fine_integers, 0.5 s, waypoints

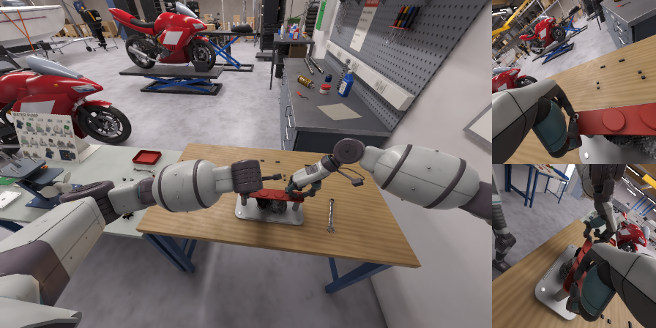R 569 -157 111, 0 0 -100, -9 100 0, 5, tips 24 40 133, 26 77 136, 9 54 92. L 567 75 112, 1 0 -100, -90 -43 -1, 6, tips 24 -39 133, 26 -77 136, 9 -54 93. Base. Camera 156 10 671, 71 9 -70, 12 -99 0
56851,-15727,11098,-1447,31367,-49,522,2421,3973,13327,2632,7686,13580,886,5384,9234,56666,7531,11164,-26552,16720,-83,586,2399,-3941,13320,2626,-7692,13559,879,-5441,9278,0,0,0

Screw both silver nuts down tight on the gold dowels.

56851,-15731,11096,-1447,31367,-49,27,2420,4327,13336,2762,6656,13458,885,5389,9250,56627,7501,11193,-26551,16720,-84,0,2402,-4080,13322,2735,-6816,13568,876,-5445,9237,-8,-7,1
